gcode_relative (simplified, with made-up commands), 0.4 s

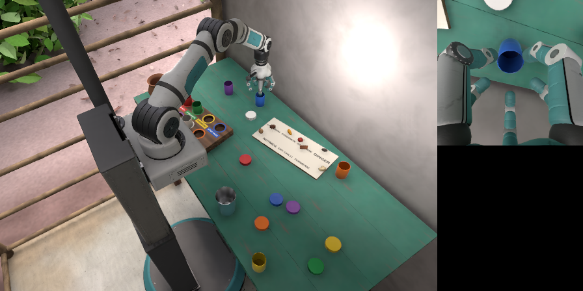R 675 296 114, 0 0 -100, 60 80 0, 63, tips 0 -39 147, 38 -12 147, 23 32 146, -23 32 146, -38 -13 147. Base. Camera -66 -694 1123, 28 59 -76, 86 -51 -9

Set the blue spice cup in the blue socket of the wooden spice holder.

G91 G1 X0.2 Y0.6 Z-6.5 A-0.2 B0.2 C-0.5 S63.3
